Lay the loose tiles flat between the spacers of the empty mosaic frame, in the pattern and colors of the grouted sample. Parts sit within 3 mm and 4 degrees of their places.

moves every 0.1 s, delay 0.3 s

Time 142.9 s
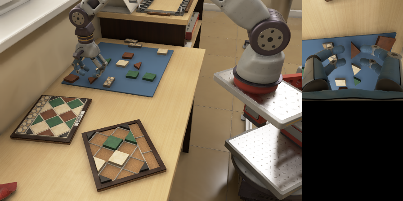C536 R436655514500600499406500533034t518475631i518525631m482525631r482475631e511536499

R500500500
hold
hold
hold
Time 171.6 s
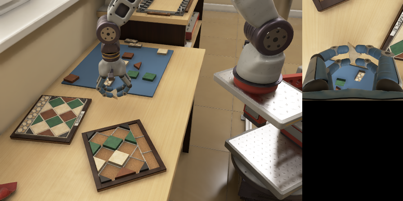C536 R466651472500600500400500491013t518485630i518514631m482514631r482487631e528516476

R517500455499495500500t500501500m500494496
R517500455500495500500
R516500454500496500500
R516500454499496500500m500495497
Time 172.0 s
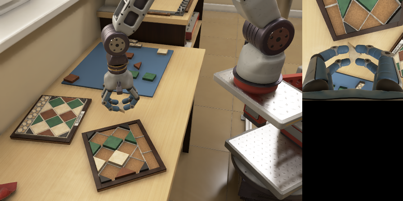C536 R474651450500600500401500483013t518485630i518514631m482514631r482487631e531515465

R517500455499495500500
R517502456500495500500
R515505458500495499500
R513509466499496499500
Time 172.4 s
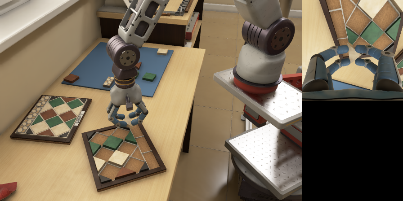C536 R481651430500600500403500477013t518484631i518513630m482513630r482486631e535515454

R509511475499496500500
R506511486500496500500
R502509494500496500500
R500505498
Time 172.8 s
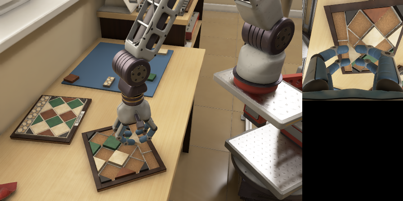C536 R487652413500600500404500470013t518484631i518513630m482513630r482486631e538517444

R500502500499499500500
R500500500
hold
hold
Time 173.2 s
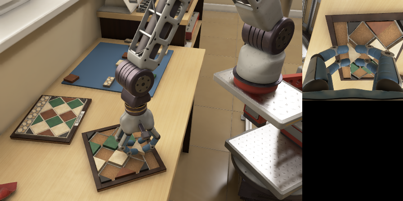C536 R489657408500600500406500465013t518484631i518513630m482513630r482486631e537520441

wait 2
R500504500500502500500
R500508499500504500500
R500510499
R500509500
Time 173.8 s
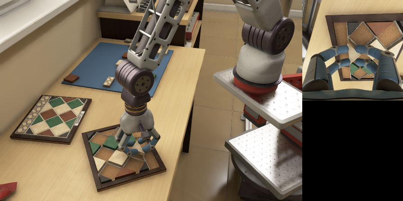C536 R489657408500600500406500465013t518484631i518513630m482513630r482486631e537520441

R500508500
R500505500
R500502500
hold
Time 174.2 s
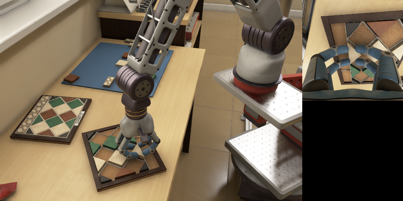C536 R489661408500600500405500468013t518484631i518513630m482513630r482486631e535522440

hold
R500501500i500498499m500498499r500503499
Rt500499500i500499500m500499500r500501500
Ri500501500m500501500r500499500
R500499500
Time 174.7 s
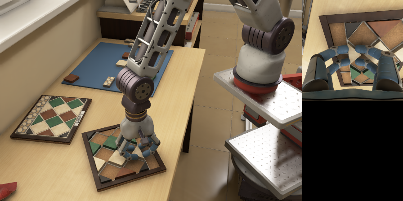C536 R489662408500600500405500468013t518484631i518513630m482513630r482486631e534523439

R500494500t500498500i500502500m500502500r500498500
R500488502i500503500m500502500r500497500
R500482509500502500500t500495500i500506500m500506500r500494500
R499479516501504500500t500493501i500509500m500509500r500492500
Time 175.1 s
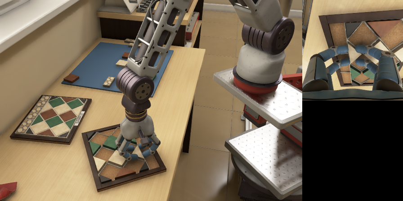C536 R489662408500600500405500468015t518483631i518514631m482514630r482485631e534523439

R499481527501504500500i500508500m500508500r500492500
R499486538500504500500t500496500
R498491546500504500500m500503500
R498496548500505500500
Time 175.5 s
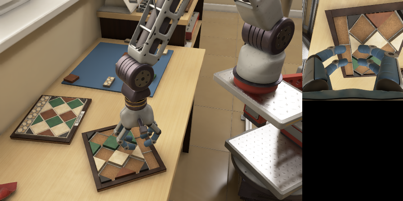C536 R489655411500600500404500471025t518479631i518520631m482519630r482480631e538518443

R498500549500505500500
R498500550500504500500
R498500550501504500500
R499500550501504500500
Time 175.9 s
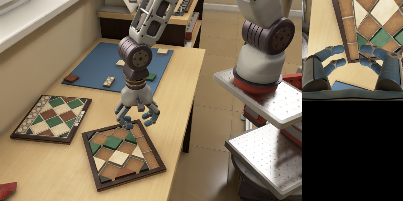C536 R488651433500600499402499478034t518474631i518525631m482525630r482475631e539512455

R499500550500504500500
R498500550500504500500
R498500549501504500500
R498500549501504500500
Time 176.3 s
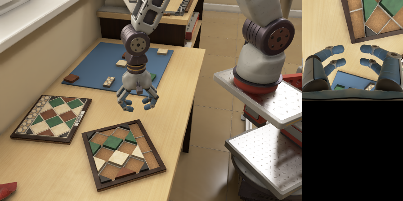C536 R487651454500600500401499484034t518474631i518525631m482525630r482475631e538509466

R498500550501505500500
R498500550501505500500
R498500549500504500500
R498500549500504500500
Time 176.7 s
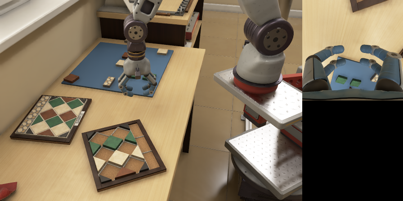C536 R487651476500600499400500490034t518474631i518525631m482525630r482475631e538508478

R498500550501504500500
R498500550501504500500
R498500550501504500500
R498500549501504500500
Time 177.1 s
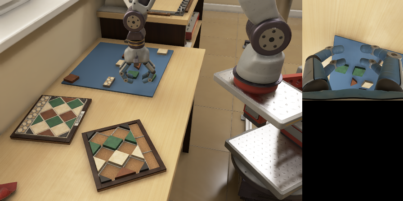C536 R486651498500600499400499497034t518474631i518525631m482525630r482475631e537509490

R498500549500505500500
R498501549500505500500
R498503548501504500500
R498505545501504500500
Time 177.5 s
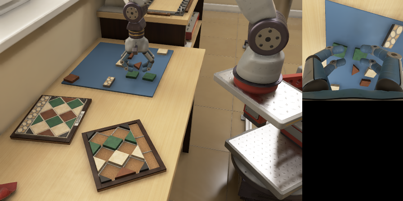C536 R485651519500600500400500503034t518474631i518525631m482525630r482475631e537510501

R499509537501504500500
R499512527501504500500
R499512515500504500500
R500509506500504500500
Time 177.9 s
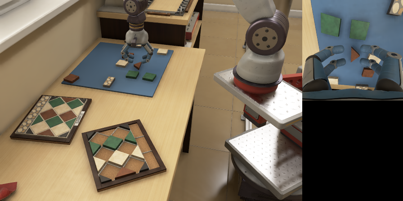C536 R484652540500600500400500510034t518474631i518525631m482525630r482475631e536514513

R500505501
hold
hold
hold
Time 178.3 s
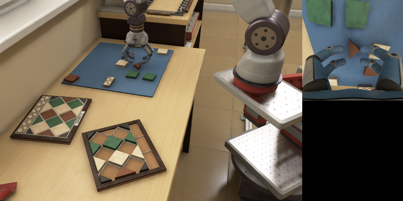C536 R484657545500600500401500515034t518474631i518525631m482525630r482475631e534518518

R500500500
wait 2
R500504500500501500500t500506500i500496500m500497500r500504500
R500509500i500495500m500495500r500505500
R500511500t500505500i500495500r500505500
R500510500t500499499i500499499m500499499r500501499
R500507500t500501498i500496498m500497498r500504498
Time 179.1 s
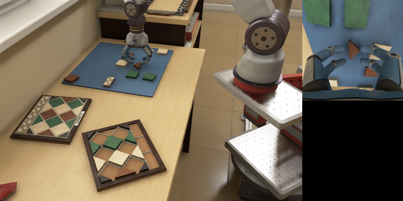C536 R484658545500600500401500516032t518476631i518524631m482525630r482475631e533519518

R500505500t500501500i500499500m500498500r500501500
Rt500499500i500498500r500502500
Rt500502500i500495499m500496500r500505499
Rt500500501i500500501m500500501r500500501
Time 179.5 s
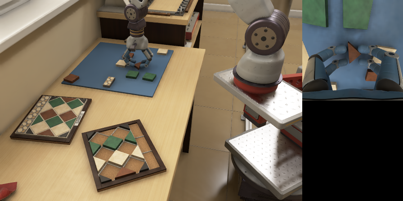C536 R484662545500600500401500516023t518480630i518519630m482520629r482481630e531521519

Rt500501501i500502501r500499501
Rt500501501i500500501m500499501r500500501
Rt500505500i500495500m500495500r500505500
Rt500505500i500495500
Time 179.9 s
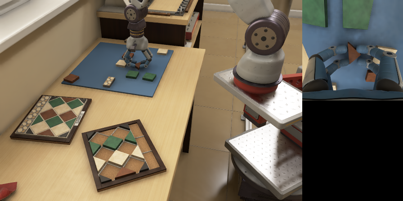C536 R484662545500600500401500516020t518481630i518517630m482518630r482483630e531521520

Rt500505500i500495500m500495500r500505500
Rt500499500i500501500m500495500r500501500
Rt500499499i500499499m500499499
Rt500501498i500495498m500496498r500504498
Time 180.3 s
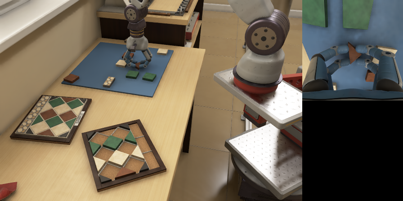C536 R484662545500600500401500516014t518485631i518515631m482514630r482486631e531521520

hold
Rt500502499i500496498
hold
hold
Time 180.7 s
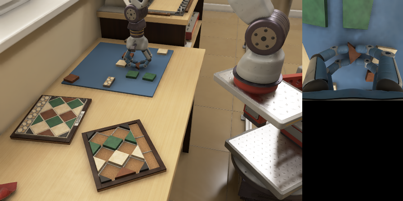C536 R484662545500600500401500516014t518484630i518514631m482513631r482486631e531521520

R500498500i500496498m500496498
R500495499
R500491499r500504498
R500487497
R498482491500496500500
R497480484500490500500
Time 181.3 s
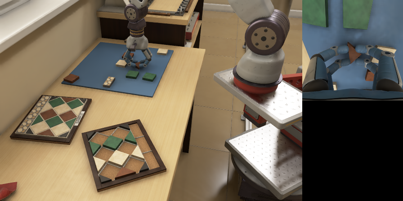C536 R484661545500600500401500516013t518485630i518514631m482513631r482486631e531521519

R495482473500483500500
R493487462500478500500
R492494455500476499500
R491498454500476500500
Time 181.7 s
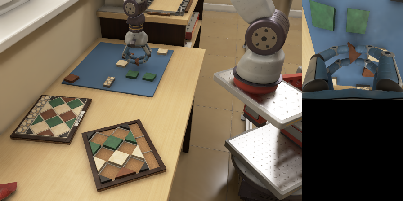C536 R484654541500600500400500509013t518485630i518514631m482513631r482486631e535516515

R491500453499476500500
R491500453499476500500
R490500453500476500500
R491500452500476500500
